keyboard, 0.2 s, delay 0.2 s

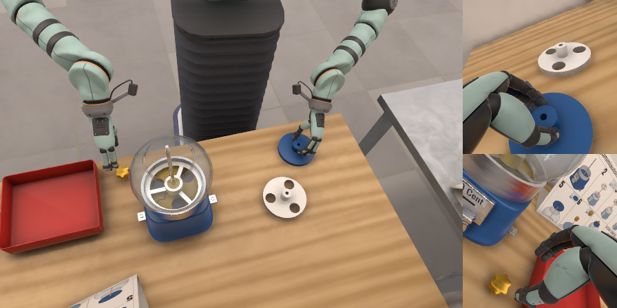R -231 708 395, 0 100 0, 11 0 -99, 50, tips 12 8 105, 18 70 105, 4 70 105. L 259 793 497, -43 89 -15, -33 0 94, 31, tips 12 -17 105, 17 -60 105, 3 -61 106. Camera 825, 7 86 50, 100 -8 0

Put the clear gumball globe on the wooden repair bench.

L> d1 r30 s2 k1 e2 l1 z15 thumb 0 -6 0 index 0 4 0 middle 1 5 0
